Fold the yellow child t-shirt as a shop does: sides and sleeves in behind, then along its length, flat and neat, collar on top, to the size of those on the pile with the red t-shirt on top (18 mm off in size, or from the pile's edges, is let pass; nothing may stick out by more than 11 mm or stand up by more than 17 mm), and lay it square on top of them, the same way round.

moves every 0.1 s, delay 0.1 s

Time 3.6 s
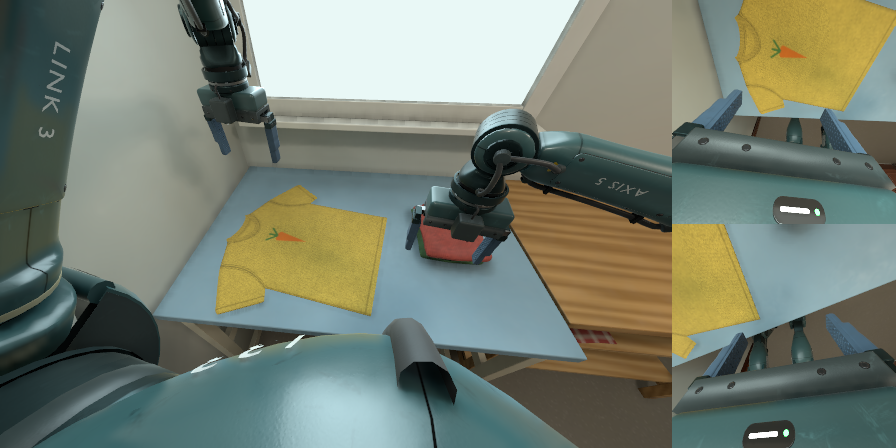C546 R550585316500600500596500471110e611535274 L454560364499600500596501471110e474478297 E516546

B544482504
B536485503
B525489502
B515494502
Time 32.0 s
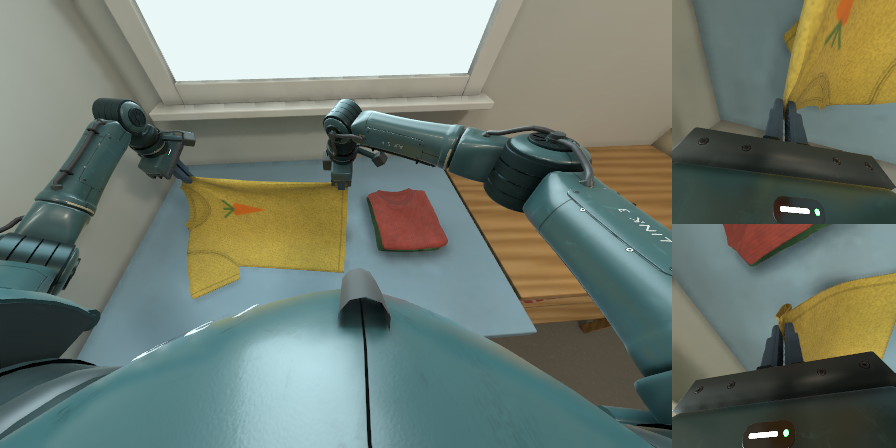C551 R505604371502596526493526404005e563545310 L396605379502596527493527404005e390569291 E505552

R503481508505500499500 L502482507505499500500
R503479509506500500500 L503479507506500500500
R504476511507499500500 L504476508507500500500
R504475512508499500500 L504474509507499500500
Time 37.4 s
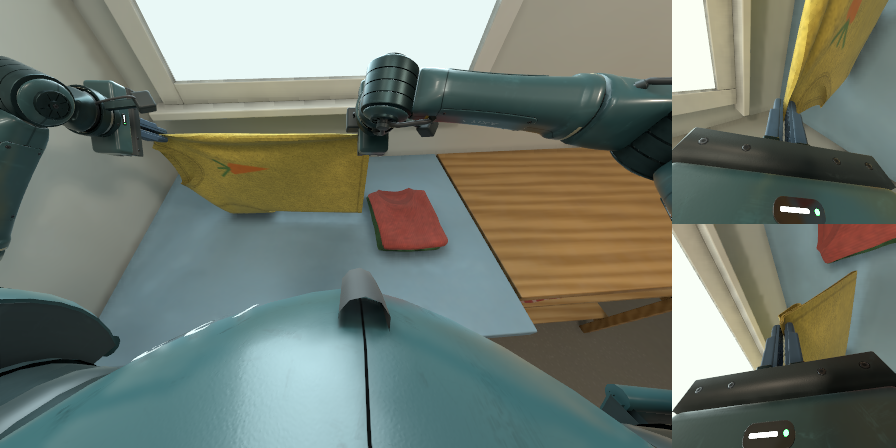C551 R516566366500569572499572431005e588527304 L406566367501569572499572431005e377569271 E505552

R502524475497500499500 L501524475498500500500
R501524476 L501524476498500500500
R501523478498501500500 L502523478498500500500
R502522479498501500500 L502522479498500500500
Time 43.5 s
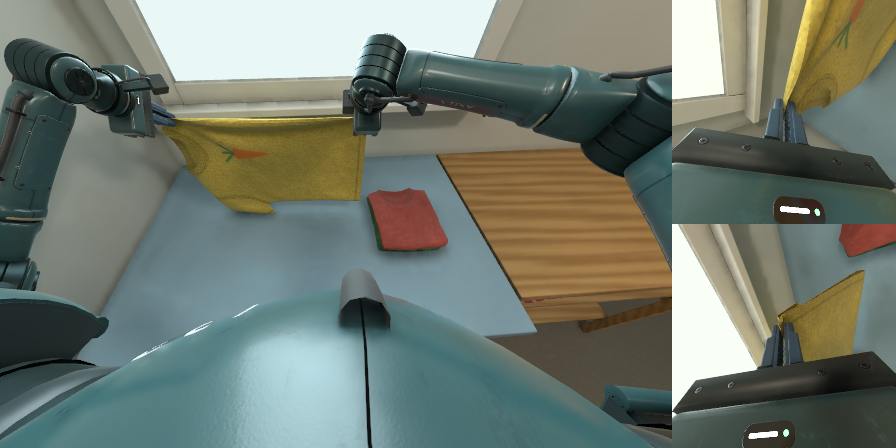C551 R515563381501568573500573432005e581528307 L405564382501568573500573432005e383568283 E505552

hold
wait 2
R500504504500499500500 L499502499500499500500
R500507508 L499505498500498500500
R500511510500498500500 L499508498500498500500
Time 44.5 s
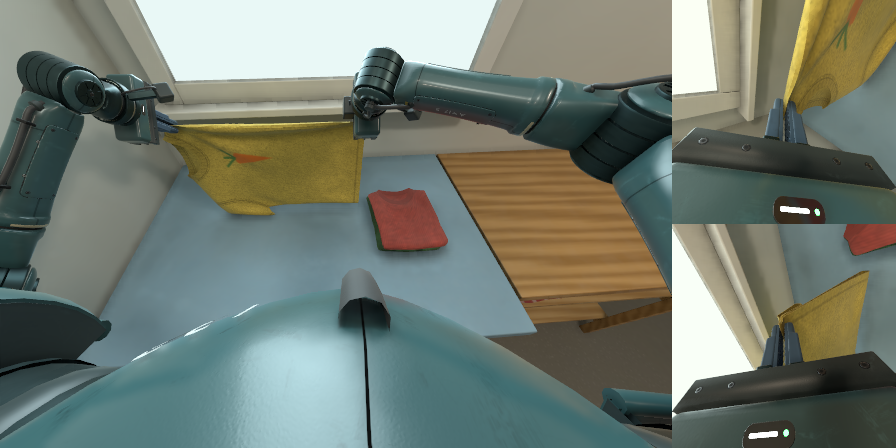C551 R515569386498569573503573431005e580531307 L405568381498569573502573431005e382569281 E505552

R499512503499496500500 L499511492499496500500
R500510498 L499510490
R502509492 L501509488
R502507483499501500500 L502509485499501500500e496504487
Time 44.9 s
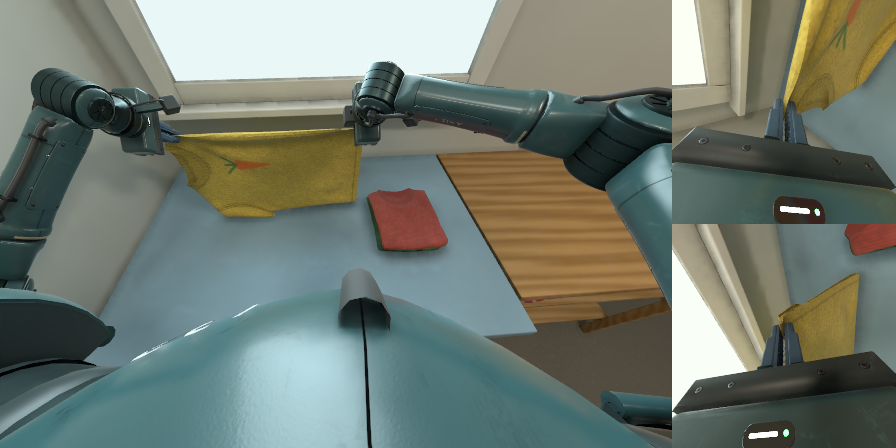C551 R515574387494569572506572431005e581533307 L405572377494569572506572431005e381571278 E505552

R502506476499502500500 L502508484e496504486
R503506473499502500500 L502508482498502500500e495502484
R503506473499502500500 L501507482
R502506474499502500500 L501507482499502500500
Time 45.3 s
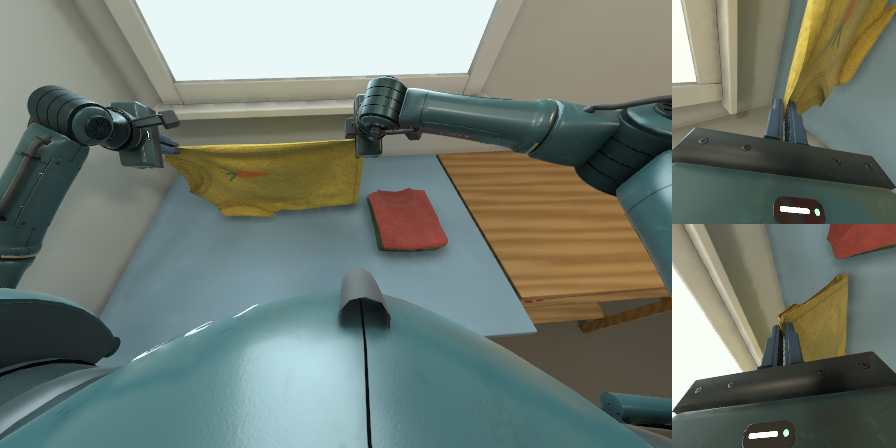C551 R516576379495570571504571430005e585534306 L405576371495570571505571430005e379572272 E505552

R502505476499502500500 L502507483499502500500
R503505477499502499500 L502507483499502500500
R503505478499502499500e505497498 L502506483499502500500
R502506479499502500500 L501507484499502500500
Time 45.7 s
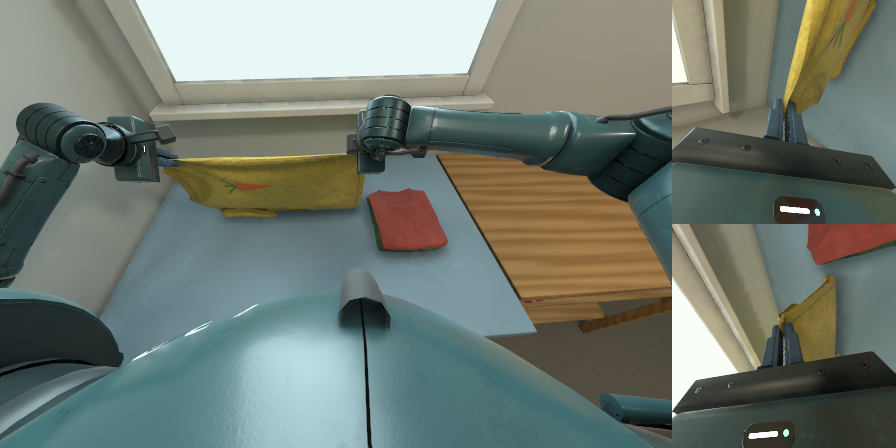C551 R516578369497571571503571429005e588535304 L406579364497571570503570429005e377572265 E505552

R501506480 L501507485
R501508480499501500500 L501508486499501500500
R502507482499501500500 L501508486
R502507484499501500500 L501507488499501500500
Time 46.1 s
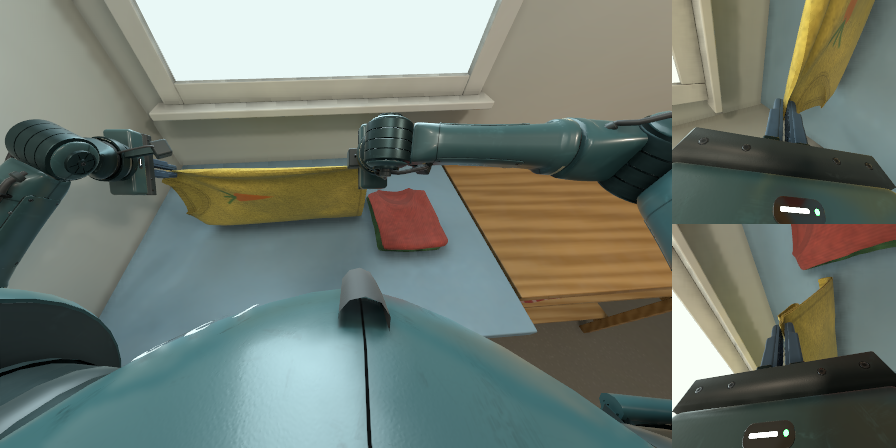C551 R517581359498572570501570428005e590535303 L406582357499572569501569428005e376573258 E505552

R501507486499501500500 L501506489
R501507487 L501506491
R501506489499501499500 L501506492499500500500
R501505491 L501505493499501500500
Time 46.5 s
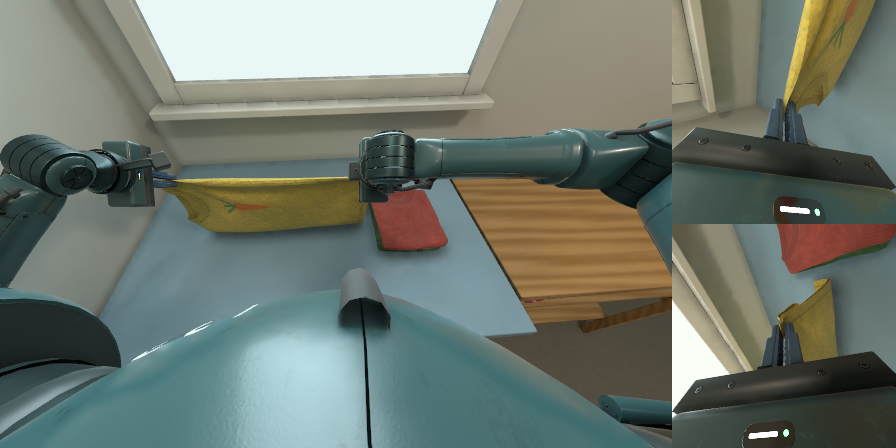C551 R517584353499572569500569428005e591537303 L406584352499573569501569427005e376575253 E505552

R500504492 L501504495
L500503497
hold
R500500500
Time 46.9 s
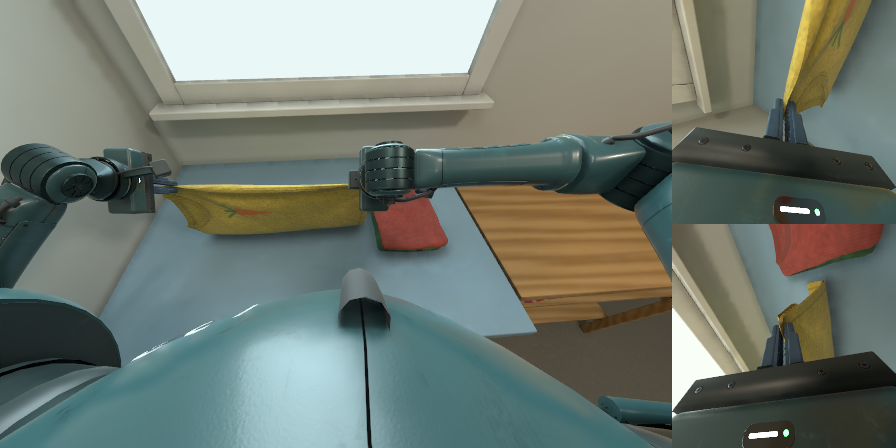C551 R517586350500573568500568427005e591538303 L407586350500573568500568427005e376576251 E505552

hold
hold
hold
hold
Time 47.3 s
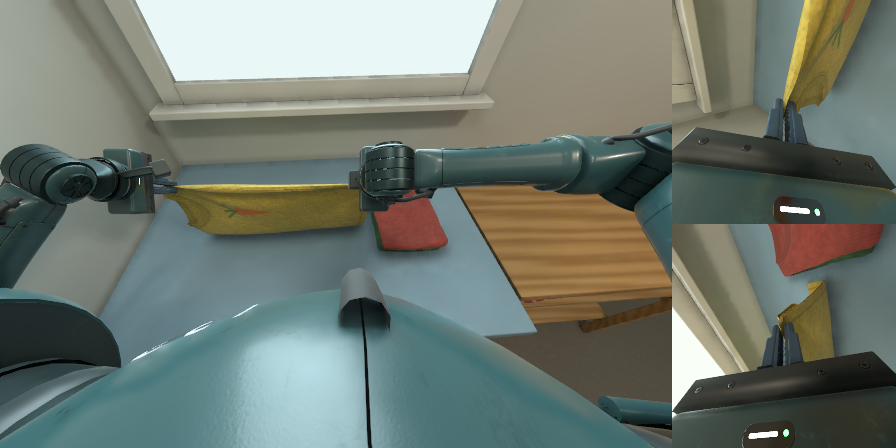C551 R517586350500573568500568427005e591538303 L407586350500573568500568427005e376576251 E505552

hold
hold
hold
hold
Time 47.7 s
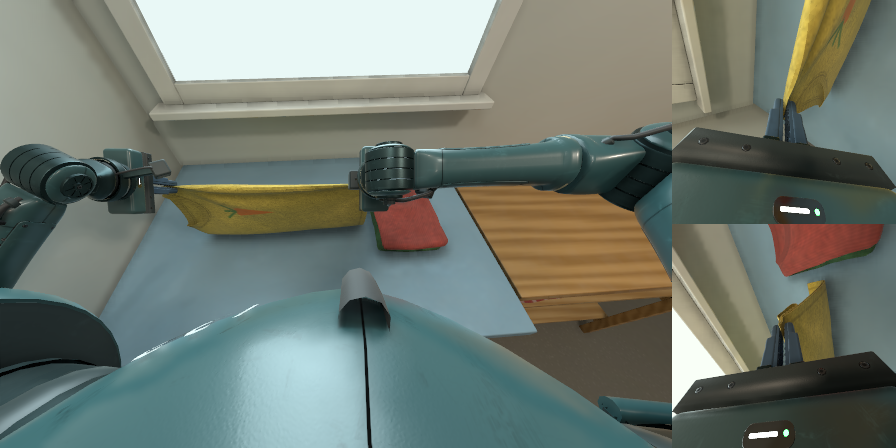C551 R517586350500573568500568427005e591538303 L407586350500573568500568427005e376576251 E505552

hold
hold
R501501499 L500500499
R501504495 L500504495
R501508490 L501508490
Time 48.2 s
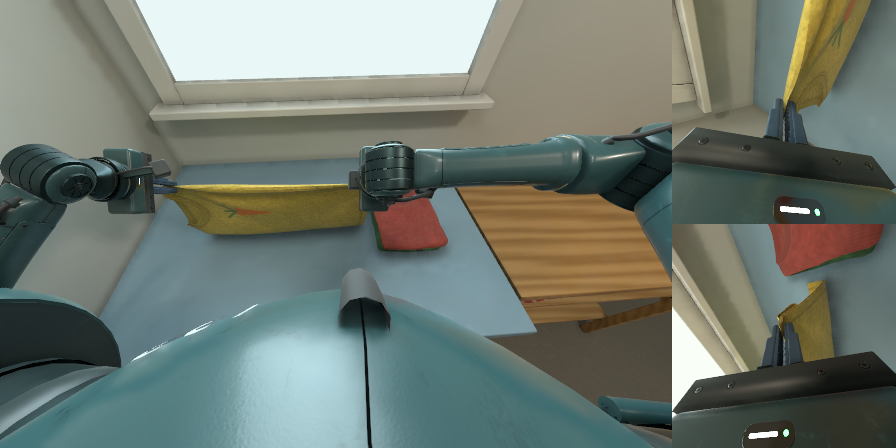C551 R517586350500573568500568427005e591538303 L407586350500573568500568427005e376576251 E505552

R501513485499500500500 L502513485499500500500
R502516482 L502516482
R502519478498500500500 L502519478498500500500
R502521475498500500500 L502521476498500500500
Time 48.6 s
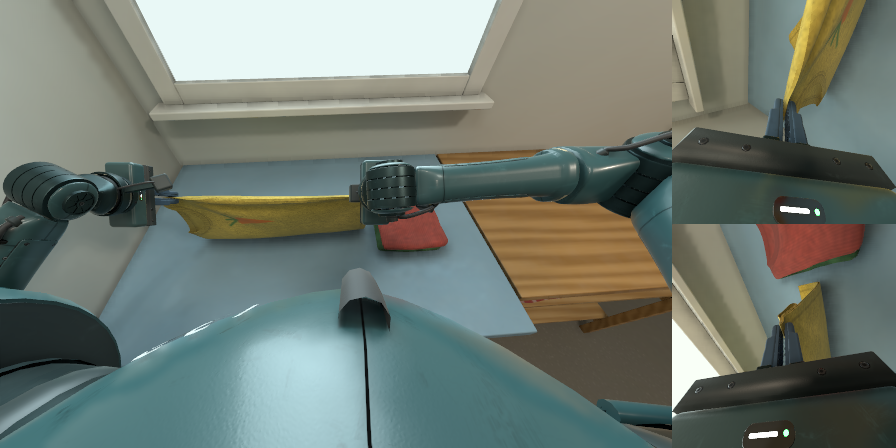C551 R518591344500574568500568426005e592540302 L407591344500574568500568426005e378579244 E505552

R502523474498501500500 L502522474498500500500
R502524473498501500500 L502523473498500500500
R502523473498500500500 L502523473498500500500
R502522474498500500500 L502522475498500500500
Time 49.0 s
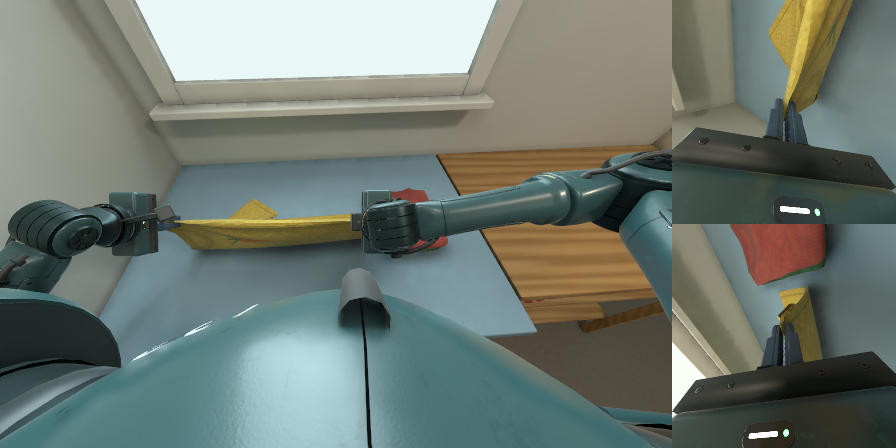C551 R518600334500575566499566425005e592547301 L408600334500576565500565424005e382582231 E505552

R502520477498500500500 L501520477498500500500
R501518479498500500500 L501518479e514502474
R501515483 L501515483499500500500e513502478
R501510487499500500500 L501511488499500500500
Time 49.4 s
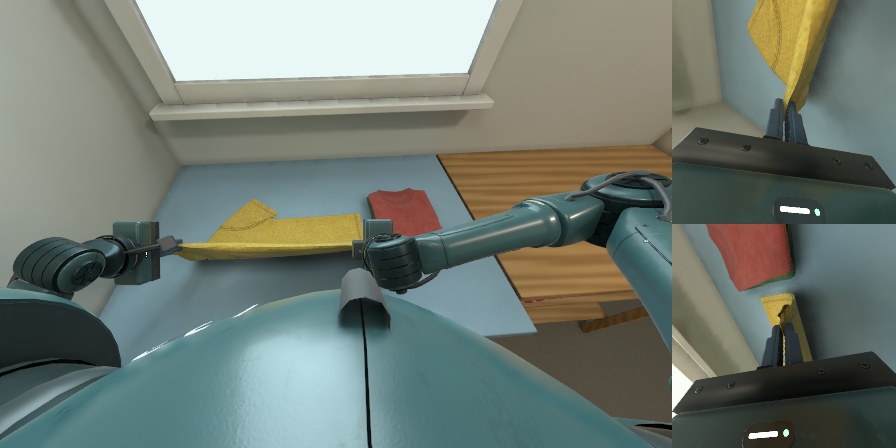C551 R519608324500577564500564423005e592553300 L408608324500577564500564423005e388583219 E505552

R501506493 L501506494
hold
L500500500
hold
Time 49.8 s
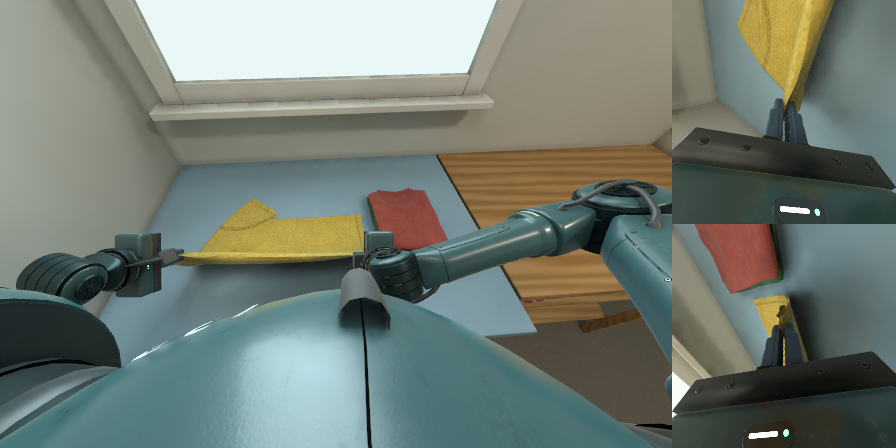C551 R519611320500578563500563422005e591555300 L408611321500578563500563422005e390583215 E505552

hold
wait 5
R500503499 L500503499
R500507498 L500506497
R500510496 L500509496
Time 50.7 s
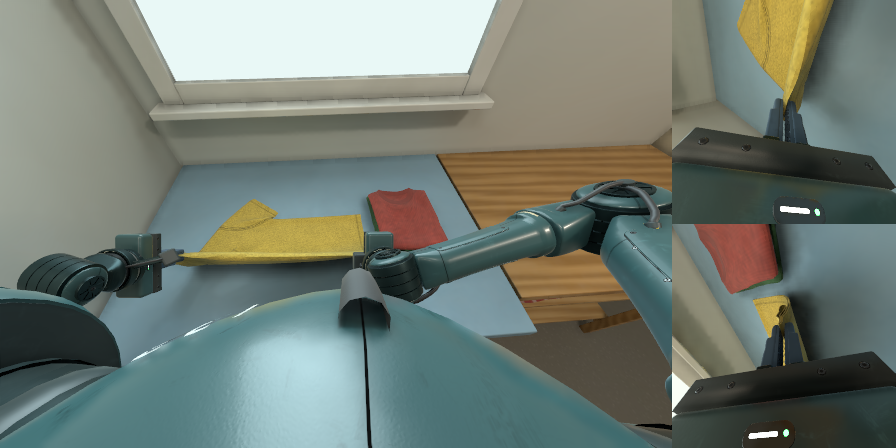C551 R519612320500578563500563422005e591555300 L408612320500578563500563422005e390583215 E505552

R500511495 L500511494
R501512494499500500500 L501512493499500500500
R501513493 L501513492
R501514491499500499500 L500513491499500500500
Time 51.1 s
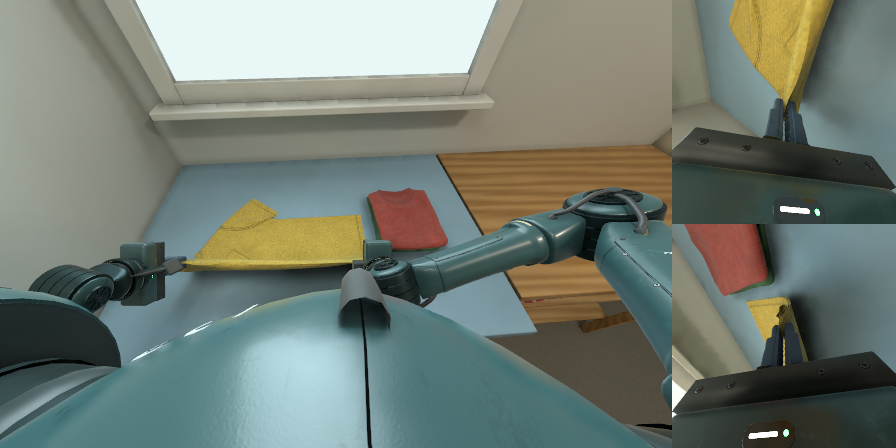C551 R519617318500578562500562422005e591558299 L409616318500578562500562422005e392583211 E505552

R500513490499499499500 L500514489
R500512487e497506499 L501513487499500500500
R501511484498500500500 L501512484498500500500
R501509482 L501509483
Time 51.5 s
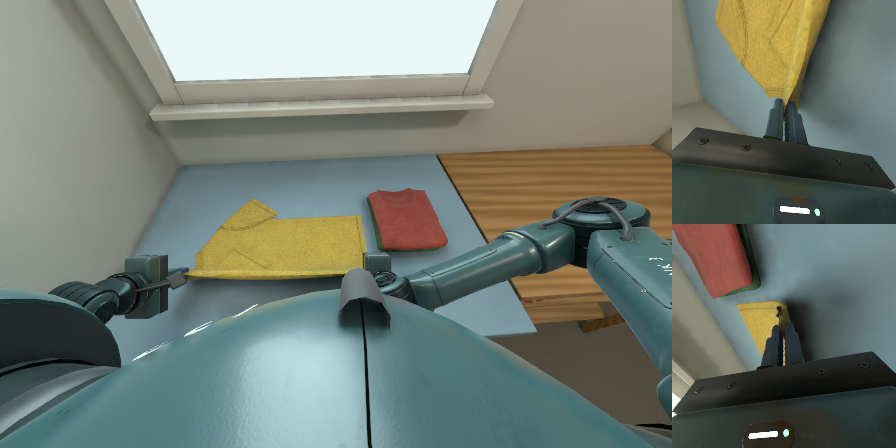C551 R519622313500579561501561421005e590561298 L409622313500579561500561421005e395582206 E505552

R502509480498501500500e497507499 L502509481498500500500
R502509481e493501503 L502509481
R501509482498500500500e490496507 L502510482498500500500
R500510484e487494509 L501511485
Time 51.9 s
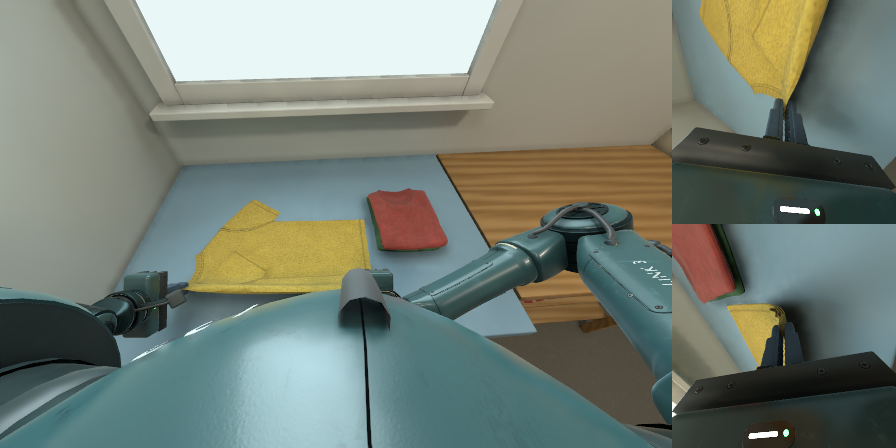C551 R520626305500580560500560420005e588564298 L409626305500580559500559420005e398579199 E505552

R501512485e486494509 L501512487
R501512488499500500500e485495507 L501512488499501500500
R500512489e485496507 L501512489
R500511490499501500500e486498506 L501511491499500500500
